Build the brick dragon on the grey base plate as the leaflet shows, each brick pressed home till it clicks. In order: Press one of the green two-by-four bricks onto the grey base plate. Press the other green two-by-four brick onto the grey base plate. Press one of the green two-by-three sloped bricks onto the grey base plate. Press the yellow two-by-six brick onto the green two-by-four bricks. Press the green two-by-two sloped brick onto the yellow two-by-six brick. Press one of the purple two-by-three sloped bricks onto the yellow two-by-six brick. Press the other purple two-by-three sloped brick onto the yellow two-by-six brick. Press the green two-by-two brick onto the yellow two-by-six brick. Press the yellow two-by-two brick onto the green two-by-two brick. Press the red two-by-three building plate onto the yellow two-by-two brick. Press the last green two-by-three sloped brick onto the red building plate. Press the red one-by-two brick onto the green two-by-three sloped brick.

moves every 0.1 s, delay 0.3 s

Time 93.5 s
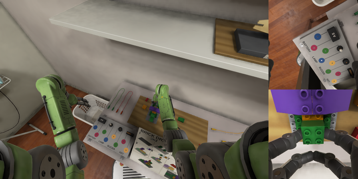C554 R550708361508598519408499540024t518480646i518520646m482504641r482495641e548640273 L411656319500600500581500558126t518574647i518426647m482426647r482574647e443617253

hold
R500511497t500525489i500465483m500479488r500521488
R500506498t500509497i500487496m500492496r500508496
R501501498t500499500i500500501m500501500r500499500
R501500499t500499500i500501500
R500499499t500498500i500501500m500501500r500499500
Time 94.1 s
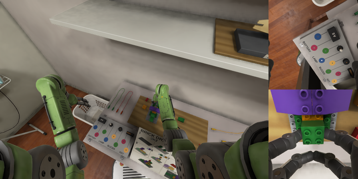C554 R551708361508598518408500540025t518480646i518520646m482505641r482495641e548640273 L411656319500600500581500558126t518574647i518426647m482426647r482574647e443617254

R500499498t500498500i500501500m500501500r500499500
Rt500495500i500505500m500508501r500492501
Rt500490500i500510500m500518503r500483503
R501498499t500492501i500508500m500520504r500481504
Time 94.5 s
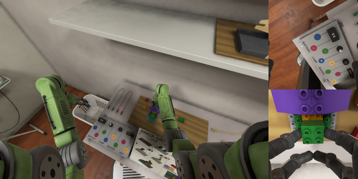C554 R550707360508598518408500540030t518477646i518523646m482507642r482492642e548640271 L411656318500600500581500558126t518574647i518426647m482426647r482574647e443617252

R500496500t500497501i500504500m500516504r500485504
R500493500m500509502r500491502
R498488499500497500500m500505501
R495484499499492500500
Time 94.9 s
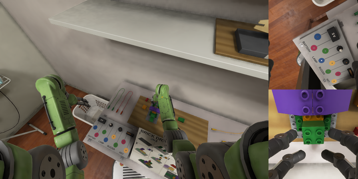C554 R551707360508598518408500540047t518468646i518531647m482523645r482477645e548640271 L411656318500600500581500558126t518574647i518426647m482426647r482574647e443617252

R489485498498485501500r500498500
R484488498497478501500
R478494498496470501500
R474497499495464500500
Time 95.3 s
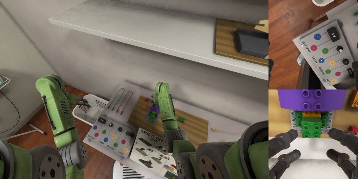C554 R549702360506598518406500533045t518469647i518531647m482530646r482471646e548639271 L411656318500600500581500558126t518574647i518426647m482426647r482574647e443617252

R472499499494461499500
R471500499494460499500
R470503499495460498500
R471507498495461498500
